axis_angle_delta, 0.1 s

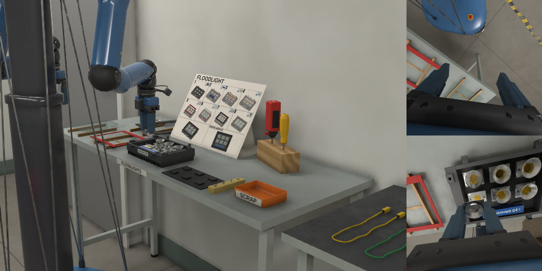R 263 -204 102, 0 -1 -100, -50 -87 1, 36. L 253 210 181, 0 0 -100, 0 100 0, 94. Base. Camera -1381 -1040 557, 91 34 -26, 35 -94 0

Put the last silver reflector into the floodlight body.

right position: -0.2 -0.2 0.0; rotation: 0.81 -0.58 -0.01 0.2; gripper: 2.7
left position: -0.2 -0.2 0.1; rotation: 0.79 -0.62 0.04 0.1
